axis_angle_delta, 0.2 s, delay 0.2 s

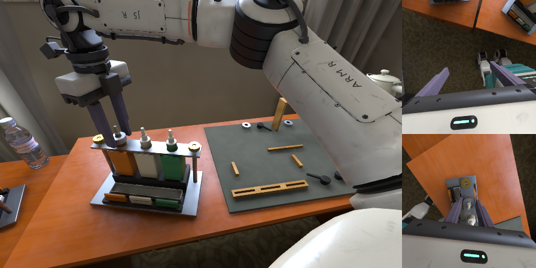R 542 -69 162, 0 0 -100, 55 -84 0, 41. L 280 301 366, 0 0 -100, 0 -100 0, 128. Base. Head -34 37. Camera 142 -48 431, 66 -44 -61, -56 -83 0

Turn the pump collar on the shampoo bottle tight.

right position: 0.0 0.0 0.0; rotation: 0.01 0.01 1.00 49.9
left position: 0.0 0.0 0.0
head: 0.1 0.0
